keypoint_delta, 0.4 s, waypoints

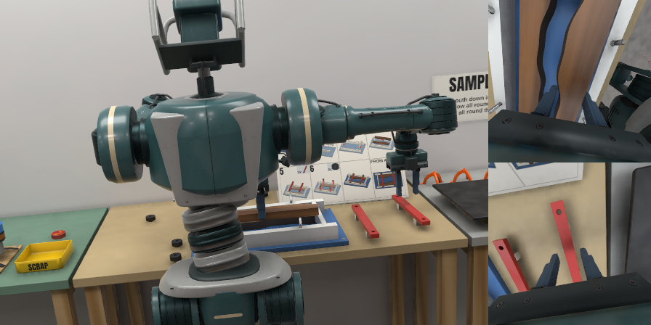R 439 577 1624, 0 100 0, 99 0 10, 40. L -3 557 1503, -1 100 -1, 5 -1 -100, 47. Base. Camera 1550, -2 26 96, 100 9 0

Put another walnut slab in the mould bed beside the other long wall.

R500500500 L500510499501501508502501490 B500500500
